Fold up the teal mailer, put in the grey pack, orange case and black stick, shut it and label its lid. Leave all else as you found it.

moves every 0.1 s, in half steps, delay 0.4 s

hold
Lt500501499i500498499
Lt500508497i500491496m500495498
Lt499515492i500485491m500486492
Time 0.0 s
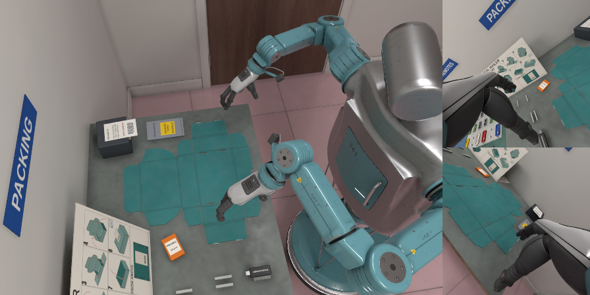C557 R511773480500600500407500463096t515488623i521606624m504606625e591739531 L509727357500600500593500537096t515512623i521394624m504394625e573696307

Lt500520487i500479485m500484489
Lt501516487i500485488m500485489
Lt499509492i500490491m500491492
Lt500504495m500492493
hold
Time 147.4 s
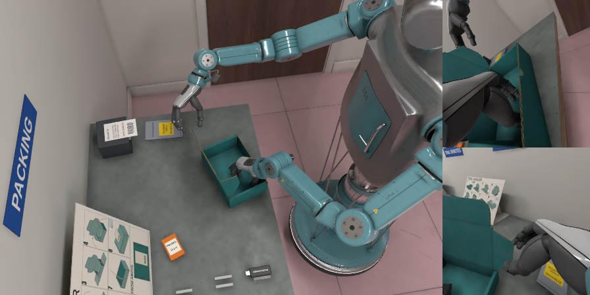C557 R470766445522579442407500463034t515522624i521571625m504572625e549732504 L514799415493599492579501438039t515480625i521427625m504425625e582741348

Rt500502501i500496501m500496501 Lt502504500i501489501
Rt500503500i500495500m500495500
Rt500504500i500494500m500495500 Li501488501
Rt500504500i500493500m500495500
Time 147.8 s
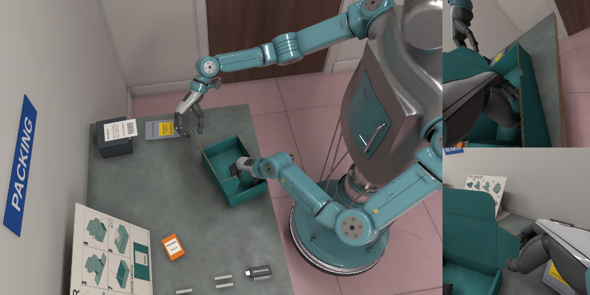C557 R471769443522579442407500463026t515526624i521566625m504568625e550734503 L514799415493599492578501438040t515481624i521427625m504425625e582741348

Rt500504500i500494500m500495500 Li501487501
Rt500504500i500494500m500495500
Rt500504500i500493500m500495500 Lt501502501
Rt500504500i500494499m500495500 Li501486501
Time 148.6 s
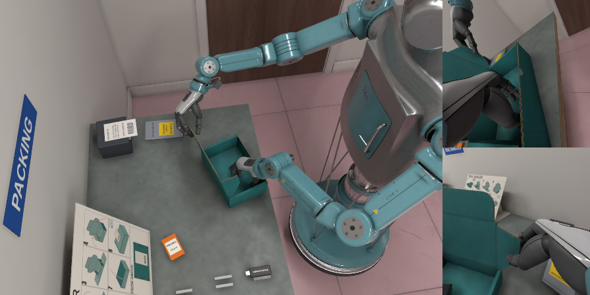C557 R471769443522579442407500463005t516534624i521553626m504556626e550734503 L514799415493599492579501438042t516482624i521425625m504425625e582741348

Rt501513495i499489496m500498498 Lt501502500
R502500501498508499500t501514495i499489495 Li500491500
R509500505498522499500i499488495m500497499 Li500492500
R514498503498532499500 Lt501500500i500495500
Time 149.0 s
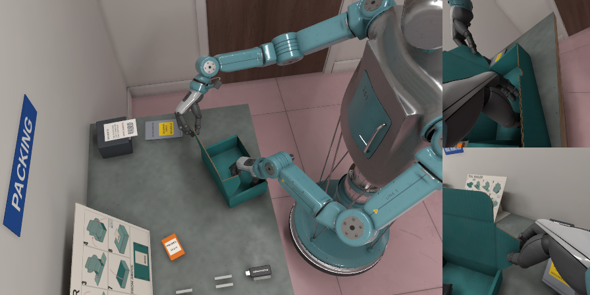C557 R471769443522579442407500463000t516536624i521551625m504552624e550734503 L514798415493599492578501438043t515482625i521423626m504425625e582741348

R517496502496534498500 Lt501493499i500504500m500501500
R517496498496534500500 Lt501487498i500509499m500503499
R516496495496536500500e534530516 Lt501483497i500512499m500505499
R517496493496536500500 Li500511499
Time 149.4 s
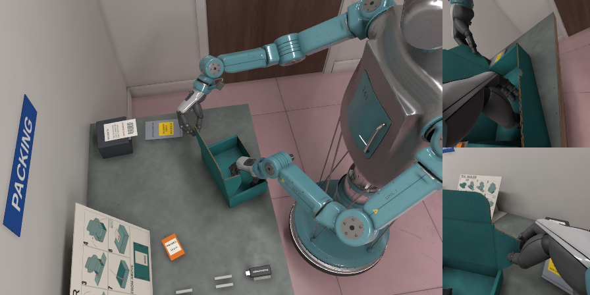C557 R473769444513578439402500480000t515538624i522550625m504551624e554739507 L514799415493599492578501438045t515483624i521420625m504425625e582741348

R520494493496534500500 Lt500497499m500501500
R519492490497534501500 Lt499514502i500500501m500496501
R517494489497536501500
R518494487495536502500 Li501497502
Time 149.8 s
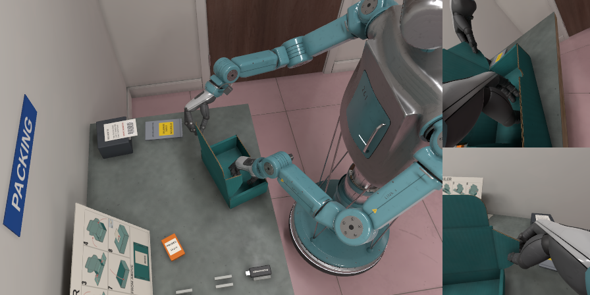C557 R475769444499577436400500502000t514538624i521550625m504552624e562746511 L514799416492599493578502438026t516468622i521425625m504429624e582741348

R518494487495536502500t504513496m501495498 Lt500506501i501496501
R514494487497528501500 Lt501504501i501496501
hold
Li502496501
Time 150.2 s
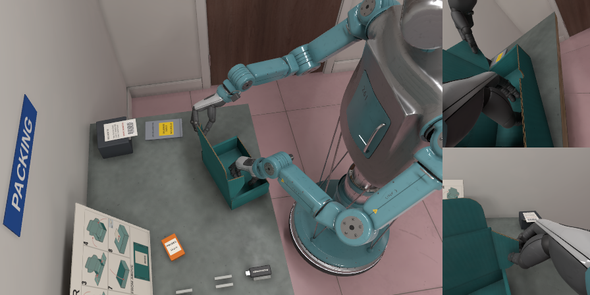C557 R479768443481575437404500528000t514538623i522550625m504552624e569753506 L514799415492599493579502438038t515479624i520427625m504426625e582741348

R499496497 Li502495501
hold
R504494493t502507498i499493498m500498499
R512496491499498502500t500501500i500499500m500499500 Lt500503501
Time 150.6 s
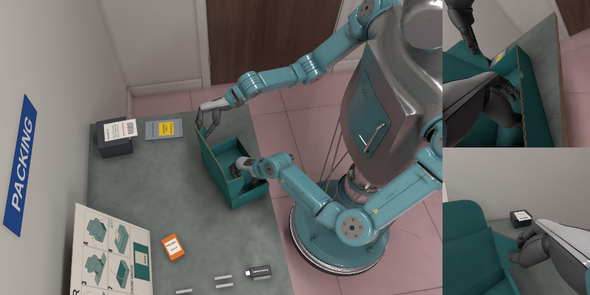C557 R480768442473574439408500540000t515538624i522551625m504551624e573755501 L514798415492599492579501438040t515481624i521427625m504425625e582741348

R521496486500494504500t500499500i500500499m500501500 Li501494502
R526498482501492507500t500498500i500503500m500502500 Lt500504501
R526502473502488510500t500498499i500501499m500503500
R523506462501482514500t499499499i500504500m500504500 Li501493501
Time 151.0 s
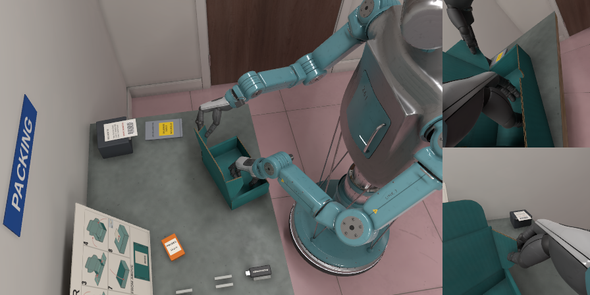C557 R482767441473574439408499540000t515537624i522553626m504551624e573756501 L514799415492599492579501438039t515480624i521426625m504425625e582741348

R517512452501478519500t498494500i500510498m500510501
R505518444499478518500t496489499i500516496m500515501
R494528444500480516500t496486499i500517495m500514501 Li502492500
R479530455501482514500t499493500i500516495m500509500
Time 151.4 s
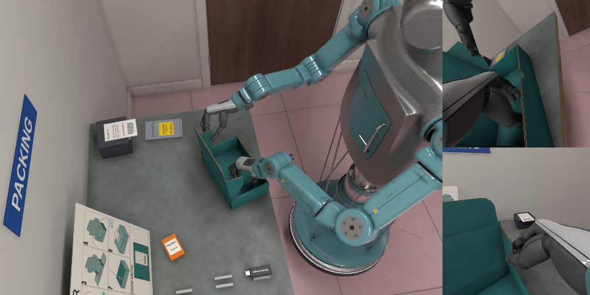C557 R486767437472573437406492533009t518531625i521557627m504554624e577758503 L514798415492599492579501438040t515481625i521427626m504425625e582741348

R477530467501486512500t501500500 Lt501503499
R482522479498490508500i500504499m500502500
R490514490500494504500i500498500
R493508496i500495501 Li501498501
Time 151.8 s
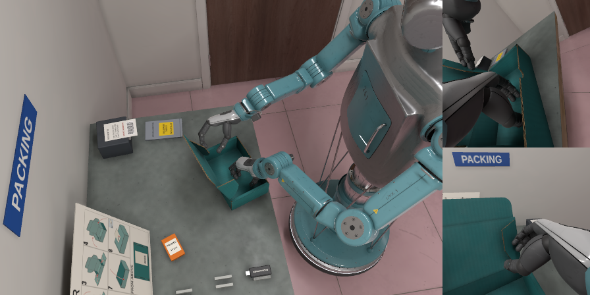C557 R485771427471569433404480520040t514519624i521578623m504570625e577758500 L514798415493599492579501438042t515482625i521423626m504425625e582741348

Ri500494502
Ri500495502 Lt501500501i501499501
Ri500497503
Ri500499503 Lt500499501i501499501
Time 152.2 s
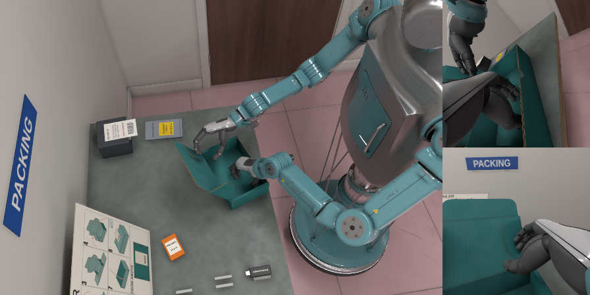C557 R483774424471567432404475516038t515521624i521578621m504572625e575757499 L514799415492599492579502438045t515483624i521422625m504425625e582741348

Ri500500503 Li501500500
Lt500499500
Ri500500501 Lt500498500i501501500
R500502500
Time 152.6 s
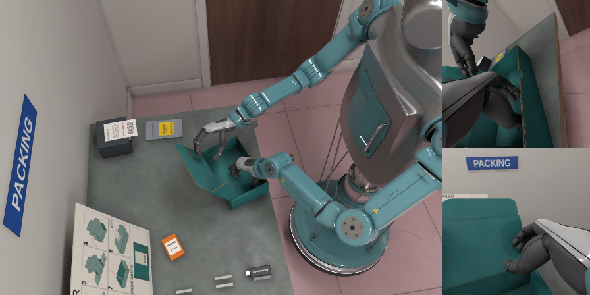C557 R483774424471567432404475516035t515522624i521573625m504572625e575757499 L514798415492599492579501438045t515483625i521422626m504425625e582741348

R512486520501506489500 Li500502500
R527466551501514478500i501500499e509500534 Lt501497500i500503500
R517464577503516474500e499492549
R497476589506512476500t500499500i500502499m500501500 L505518496i500504500
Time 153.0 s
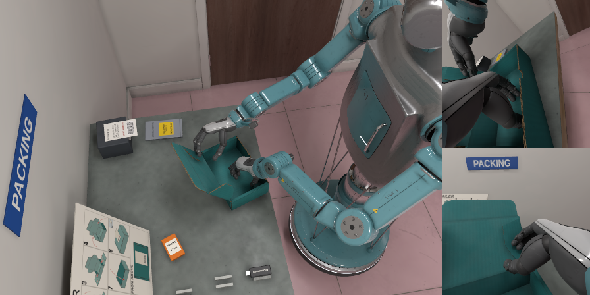C557 R484773424472568432404476516035t515522624i521572627m504572625e576757500 L514799415493599492579501438044t515483625i521422626m504425625e582741348

R491488577512496486500 L510486494497496496500e497490489
R501496557515478497500m500501500 L515444492498490495500t501496499i501505500
R509498546516468504500 L517404493502486496500t500499500i500502500
R514498542516466504500t500499500i500501500m500501500 L526396494502482496500t499501500
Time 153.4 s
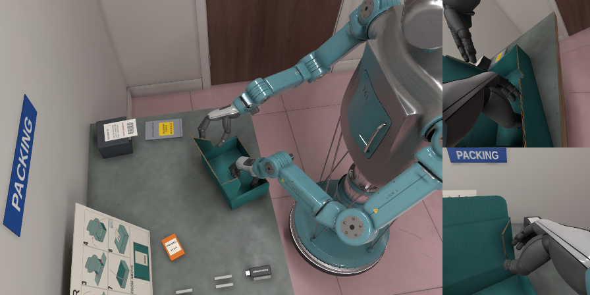C557 R486768438476573436404490525035t515521624i522572625m504572625e575756508 L514799415493599492579501438044t515483625i521422625m504425625e582741348

R513500539516464504500 L541412490502476496500i500499500
R511500538516464504500i500501500m500501500 L559432488502470496500
R514502537516466504500 L564456466504472497500i500499500
R514500537515466506500t500499500i500501500m500501500 L562478440503480499500e540496442
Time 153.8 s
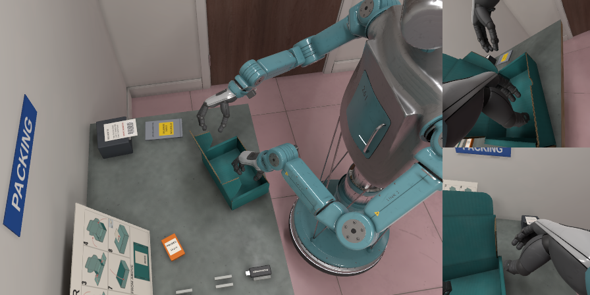C557 R488767450490581442401488501038t515520624i521573625m504573625e572749523 L520780414497600492585499448040t515481624i521426626m504425625e581737344

R516502538518466505500 L553498417501488498500e554486425
R517500541518466505500 L546508406
R527500546520468504500 L539508403
R541500551522472505500t500499500m500501500 L537504402
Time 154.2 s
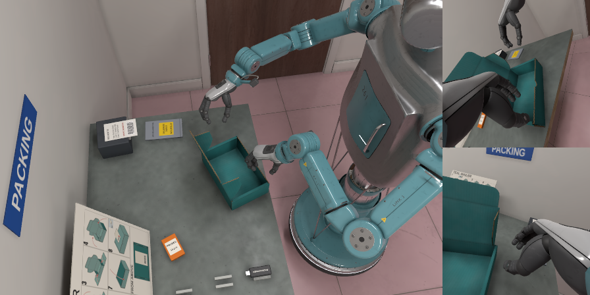C557 R491768458499586450404485477039t515520624i521574625m504574625e570741534 L531772407498600494593499462041t515481624i521425626m504425625e587737336

R557498558526478507500 L533496400500500500500
R572500564529484509500 L529490400
R581498569532488508500 L528484401502500501500
R583498570530488507500 L526482401
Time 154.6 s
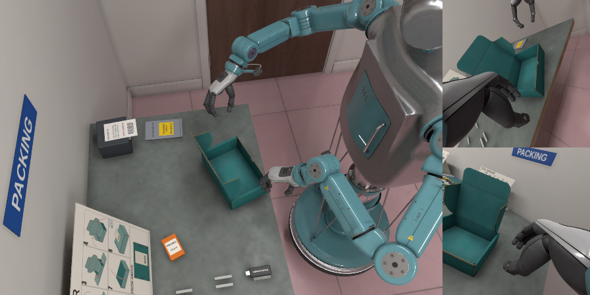C557 R497768468505593463412486454040t515519624i521575625m504575625e571733543 L540773387499600494593499464041t515481624i521425626m504425625e602730319

R583500570530490507500 L524480400
R579500568529490509500 L524482400501498498500
R563500552524492506500 L519486422
R540500531516494504500 L510490451
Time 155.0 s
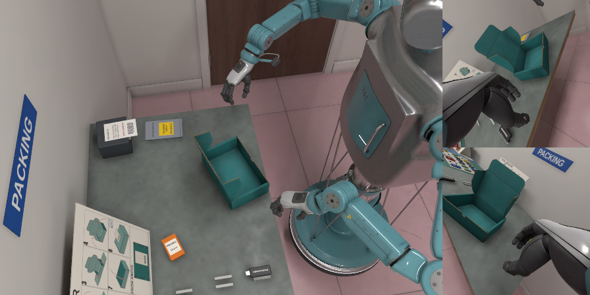C557 R513768483501599485419492443041t515519624i521575625m504575625e582722557 L547770366498600495593500464041t515481624i521425626m504425625e620716306

R517500514 L503496477500500500500
R506500506
R502500501501500498500
hold
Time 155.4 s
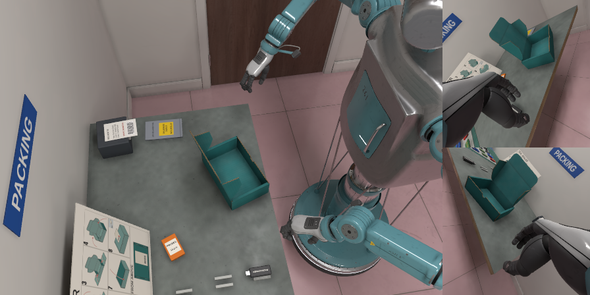C557 R526768495495600502422498437041t515519624i521575625m504575625e590706566 L551767349499600496594500465041t515481624i521425626m504425625e631702301

R498500499
hold
hold
R501500503
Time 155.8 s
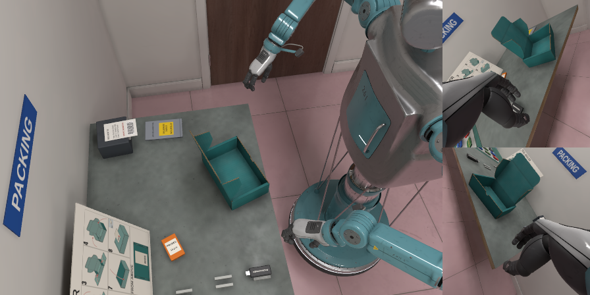C557 R527768496496600503423499437041t515519624i521575625m504575625e591705566 L551767348499600496594500465041t515481624i521425626m504425625e632701301

L501498498
R501500503
hold
hold
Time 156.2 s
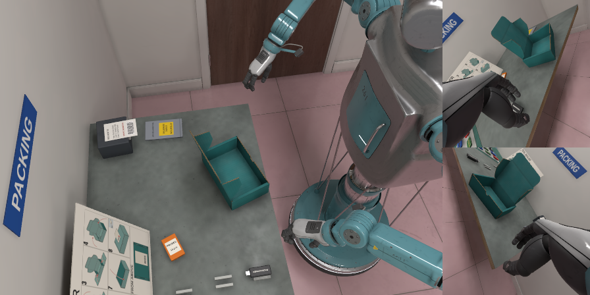C557 R527768496496600503423499437041t515519624i521575625m504575625e591705566 L551767348499600496594500465041t515481624i521425626m504425625e632701301

hold
B501496505
B504486517
B508474532
B512462546
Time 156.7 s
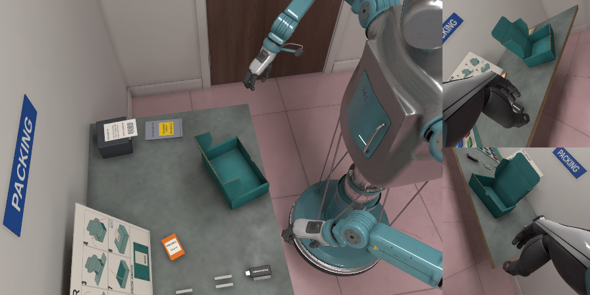C557 R527768496496600503423499437041t515519624i521575625m504575625e591704567 L551766348499600496594500465041t515481624i521425626m504425625e632700301

R498502504 B515454558
B518448566
B519445569
B519445569
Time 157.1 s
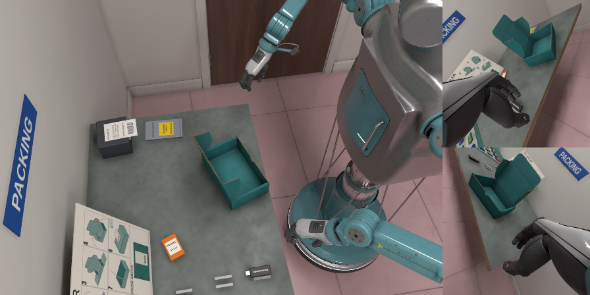C557 R520767496496600503427499432041t515519624i521575625m504575625e574704572 L554767350499600496596500471041t515481624i521425626m504425625e640700311

L499500502 B518448566
B516454559
B512462549
B509472537
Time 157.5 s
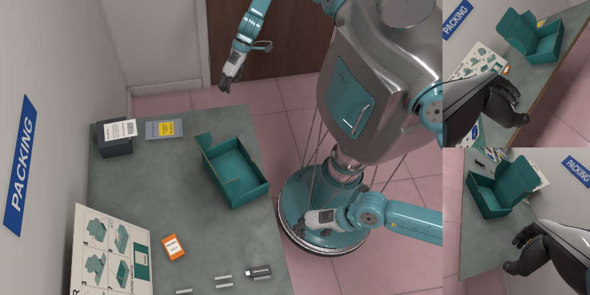C557 R495768493495600502445499417041t515519624i521575625m504575625e535704578 L562766358500600495600500494041t515481624i521425626m504425625e653700337

B505483522
hold
hold
hold
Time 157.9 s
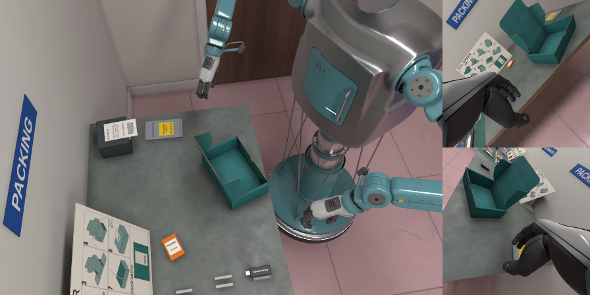C557 R479768486495600501458499409041t515519624i521575625m504575625e505704577 L566766364501600495600500510041t515481624i521425626m504425625e659700357

hold
hold
hold
hold
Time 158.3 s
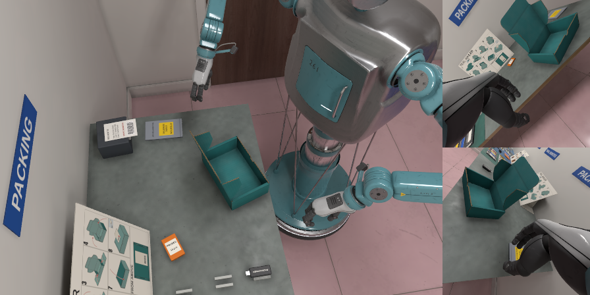C557 R478767485495600501460499409041t515519624i521575625m504575625e503704577 L567767364501600496599500511041t515481624i521425626m504425625e660700359

R464506487500484500500t500496500i500505500m500504500
R426514474500468500500t500497500i500503500m500503500
R410518465500460500500t500492500i500508500m500507500
R412516466500460500500t500497500i500502500m500502500
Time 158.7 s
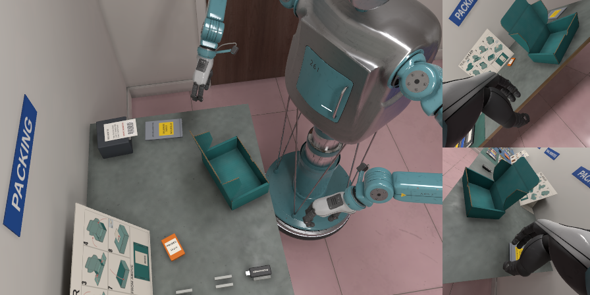C557 R478768486495600501460499409041t515519624i521575625m504575625e503704577 L566766364501600495599500511041t515481624i521425626m504425625e660700359

R412516464500460500500t500493500i500506500m500506500
R412524466501460503500t500498500i500502500m500502500
R415544468501466503500t500493500i500507500m500507500
R424562473499476502500t500489500i500511500m500510500
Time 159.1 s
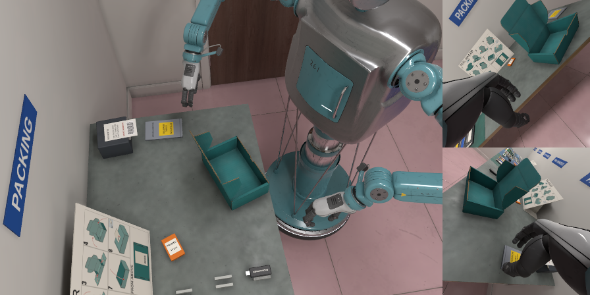C557 R463770480495600500481499402052t515513624i521581625m504581625e498717566 L566767364501600495599500511041t515481624i521425626m504425625e660700359

R449558481499486502500t500485500i500514500m500515500
R472542492t501483499i500516499m500517500
R488522501t501483496i500516496m500517497
Rt500488496i500511496m500513497
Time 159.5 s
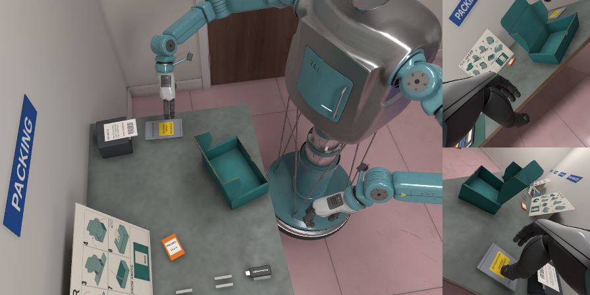C557 R445777472496600498507499400064t515507624i521587625m504587625e491727545 L566766364501600495599500511041t515481624i521425626m504425625e660700359

R499502502i500505497m500507497
R499502502502500501500t500497498i500505497
hold
R500504500t500503502i500501500m500497502
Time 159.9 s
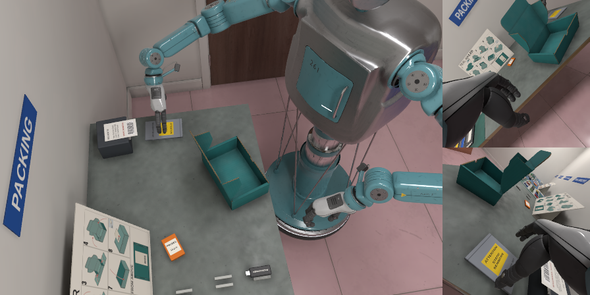C557 R440785470495600498511498401096t515485621i521607624m504610623e490729540 L566766364501600495599500511041t515481624i521425626m504425625e660700359

R500526500t500503501i500498500m500499500
R497548501500502500500t500508502i500493502m500498500
R497554501t500504502i500498501m500496502
R497548501i500499501
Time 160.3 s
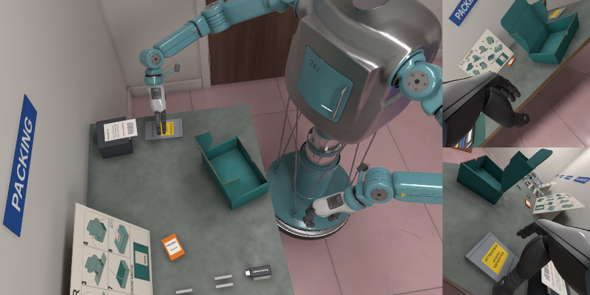C557 R440785470495600498511499401096t515482620i521608623m504612622e490729539 L566767364501600495599500511041t515481624i521425626m504425625e660700359

R498540499t500501501m500497502
R500530500m500501500
R500516500t500503501i500496501m500499500
Rt500501500i500499500m500498500
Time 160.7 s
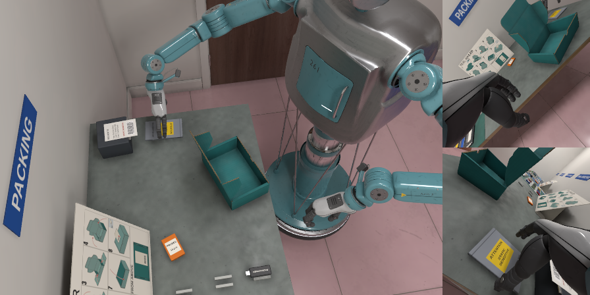C557 R439794471495600498510499401096t515488623i521604625m504608624e492732536 L566767364501600495599500511041t515481624i521425626m504425625e660700359

R500500500t500504501i500499500m500496501
Rt500505501i500498500m500499501
Rt500509500i500492500m500494500
Rt500511500i500490500m500489500
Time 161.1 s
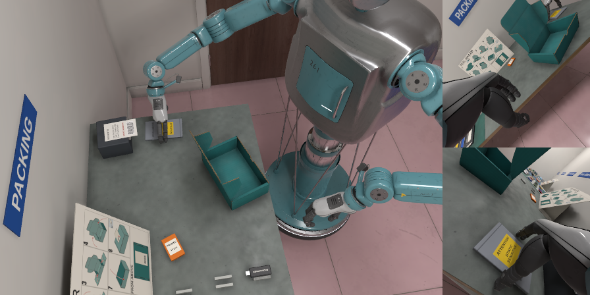C557 R439799471495600498510499401096t515490624i521601626m504607625e492734534 L566766364501600495599500511041t515481624i521425626m504425625e660700359

Rt500504500i500501500m500489500
Ri500499500m500502500
Rt500508501i500495501m500503500
Rt500513501i500491501m500500501
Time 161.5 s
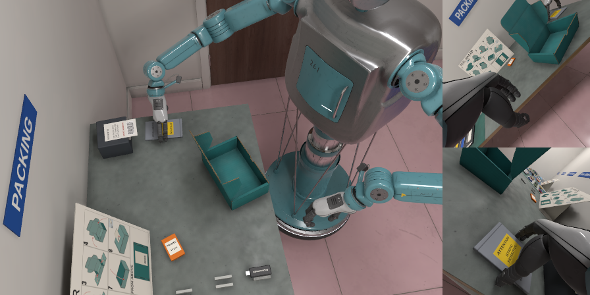C557 R439799471495600498510499401086t515497624i521596626m504601625e492734534 L566767364501600495599500511041t515481624i521425626m504425625e660700359

Rt500514501i500491501m500497500
Rt501514501i499489501m500496500
hold
hold
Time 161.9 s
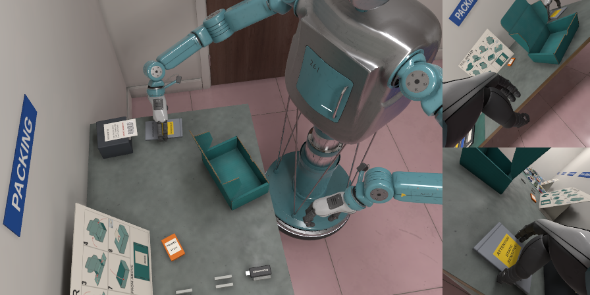C557 R439799471495600498510499401083t515499624i521596625m504599625e492734534 L566767364501600495599500511041t515481624i521425626m504425625e660700359

Ri500489501
hold
R501498498
hold
hold
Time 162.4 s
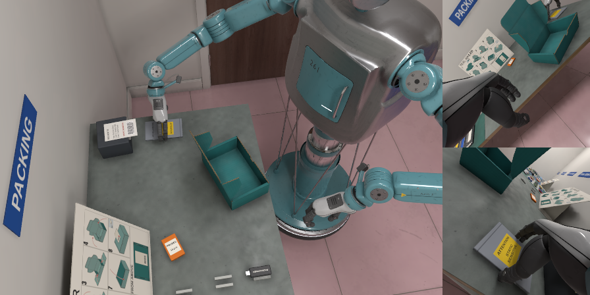C557 R439799471495600498510499401081t515500625i521596625m504597626e492734534 L566767364501600495599500511041t515481624i521425626m504425625e660700359

hold
R500474500
R500446500
R502418501500502500500
R511404501500504500500
R540416501500514500500e503468567
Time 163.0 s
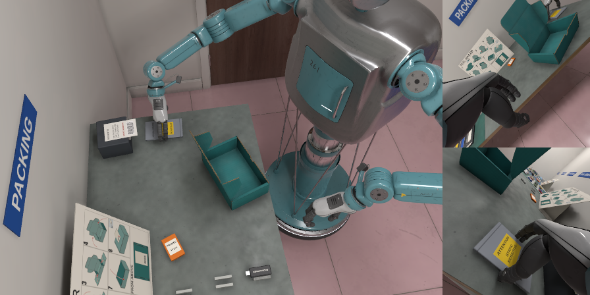C557 R439799470495600498510499401081t515500625i521596625m504597626e492733535 L566767364501600495599500511041t515481624i521425626m504425625e660700359

R572442500500524500500
R598472498499530497500
R608488497498534499500
R613498497498536499500
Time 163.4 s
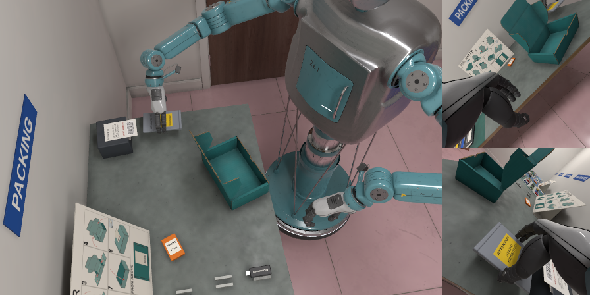C557 R441781470494600499508499400081t515500625i521596625m504597626e491727545 L566767364501600496599500511041t515481624i521425626m504425625e660700359

R614498495499536497500
R614498495499534497500
R611498496498534499500
R608498492498536499500
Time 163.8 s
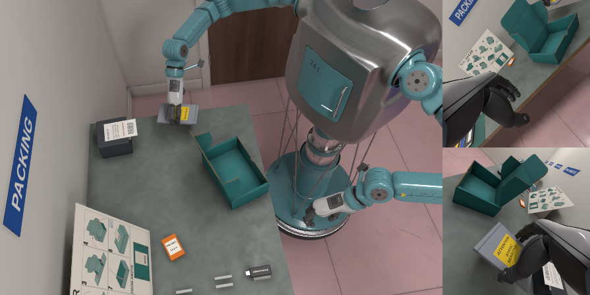C557 R461776471493600500484499401081t515500625i521596625m504597626e497723561 L566767364501600496599500511041t515481624i521425626m504425625e660700359

R604496483502538496500
R592498461506538494500
R577500437509538491500
R564500419503538499500
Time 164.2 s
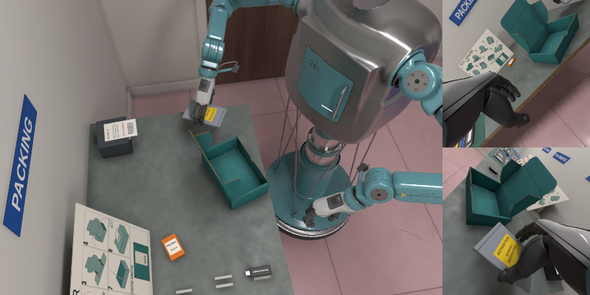C557 R488776470494600502457499410081t515500625i521596625m504597626e503728565 L566766364501600496599500511041t515481624i521425626m504425625e660700359

R557502410495536509500
R553502406494536508500t502514501i499489501
R550502402495536504500
R539502398499532502500
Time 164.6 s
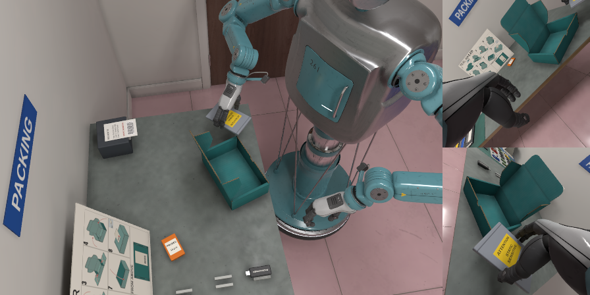C557 R504776461499600506436504423081t515500625i521596625m504597626e509748543 L566766364501600495599500511041t515481624i521425626m504425625e660700359

R520506399500528500500e534504378
R479512409500518500500e509488412
R446516423e490480442
R444514447e485482469
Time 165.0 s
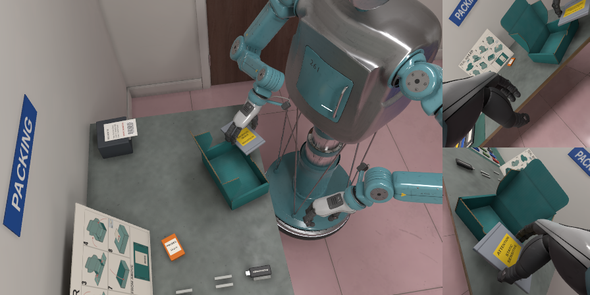C557 R515776441496600503418499443081t516500625i521596625m504597626e520758515 L566766364501600495599500511041t515481624i521425626m504425625e660700359

R461508470
R482502488
hold
hold
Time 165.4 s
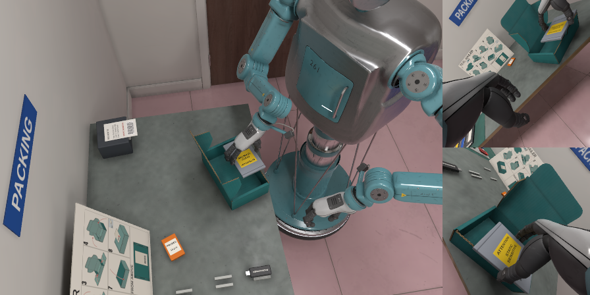C557 R509779422497600505412499452081t516500625i521596625m504597626e521755500 L566766364501600495599500511041t515481624i521425626m504425625e660700359

hold
hold
R500530500500502500500
R501558498
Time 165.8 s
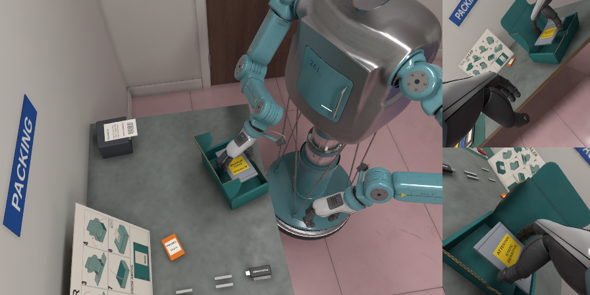C557 R507780420496600504412499452081t516500625i521596625m504597626e520754499 L566766364501600495599500511041t515481624i521425626m504425625e660700359

R503572499t500514501
R500566500
R499556502
R500540500t500511501i500492501m500498500
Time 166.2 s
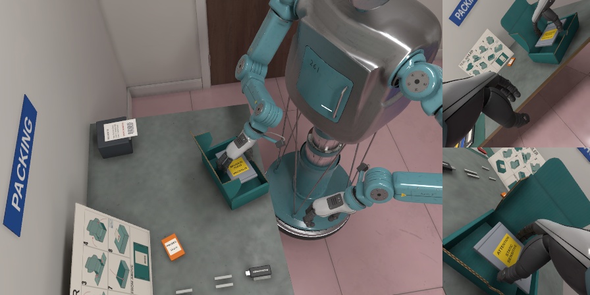C557 R507786420497600504412499453081t516500625i521596625m504597626e521756501 L566767364501600495599500511041t515481624i521425626m504425625e660700359

R502522501t500503500i500497500m500499500
R500506500t500499500i500501500m500501500
Rt500499500i500501500m500502500
Rt500499500i500502500m500502500
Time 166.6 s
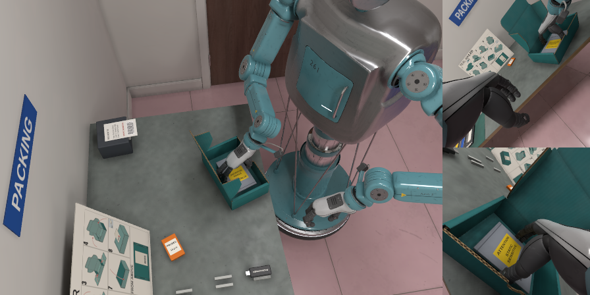C557 R507798420496600504412499453081t516500625i521596625m504597626e524758503 L566766364501600495599500511041t515481624i521425626m504425625e660700359

Rt500498500i500502500m500503500
Rt500497500i500503500m500503500
Rt500496500m500501500
hold
hold
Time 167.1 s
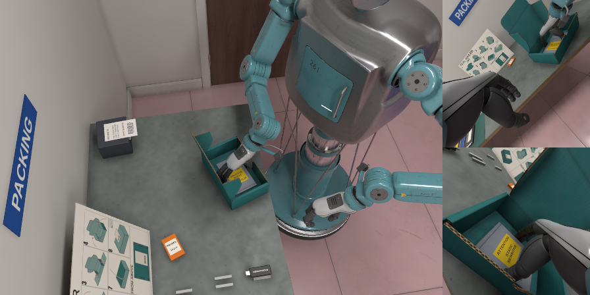C557 R507798420496600504412499453090t515495624i521600625m504601626e524758503 L566767364501600495599500511041t515481624i521425626m504425625e660700359

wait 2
R502464501t500498500e487492495
R502428501t500499500i500499501m500501500
R502412501m500499500
R505418503t500501500i500496500m500498500
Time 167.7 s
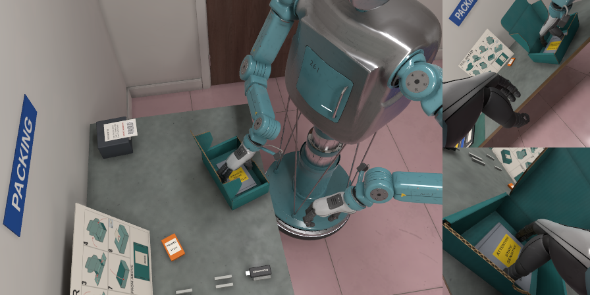C557 R507798420496600504412499453091t515494625i521601625m504601626e524758503 L566767364501600496599500511041t515481624i521425626m504425625e660700359

R510438510t500503500i500497500m500496500
R514462517t500506499i500496499m500494499
R516478520t500508500m500496500
R516482520t500504500i500495500m500494500
